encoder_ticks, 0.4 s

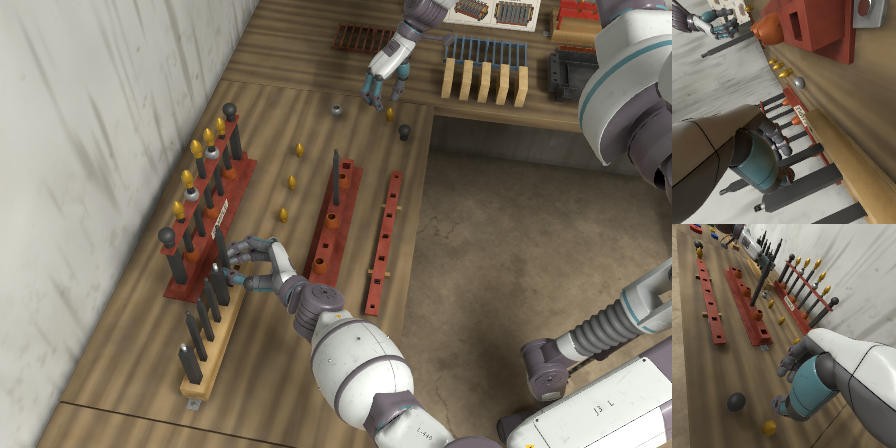R joints 34 119 -62 105 13 24 73, 409 -702 115, 0 0 -100, 93 38 0, 34, tips 21 31 153, 33 85 155, 9 85 155. L joints 97 20 -100 87 -45 -16 37, 833 -227 115, 93 -32 -19, 33 94 0, 18, tips 22 -39 153, 34 -77 154, 9 -78 154. Torso joints 452. Camera 724 554 1172, -9 -63 -77, -99 15 0
2437,3404,1337,3240,2191,2324,2873,34,21,31,153,33,85,155,9,85,155,3150,2271,911,3035,1540,1863,2468,18,22,-39,153,34,-77,154,9,-78,154,452

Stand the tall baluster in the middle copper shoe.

2437,3404,1337,3241,2191,2324,2873,34,21,31,153,33,85,155,9,86,155,3150,2271,911,3036,1540,1863,2468,9,22,-43,153,34,-72,154,9,-71,155,452
